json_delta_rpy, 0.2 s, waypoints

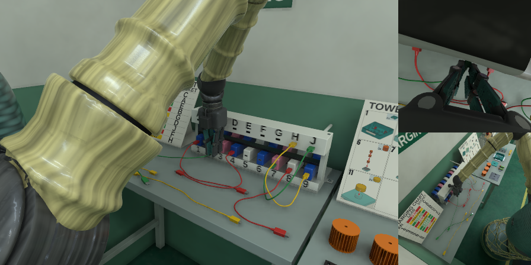R 734 -136 67, 11 -3 -99, -17 -98 1, 12. Base. Camera -48 -472 435, 84 42 -34, 46 -89 2

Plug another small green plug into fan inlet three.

{"arm": {"position": {"x": 9.3, "y": -2.4, "z": -0.2}, "rotation": {"roll": 0.1, "pitch": -1.0, "yaw": 0.0}, "grip": 0.07}, "base": {"forward": 0.1, "left": 0.0, "turn_left": 0.0}}
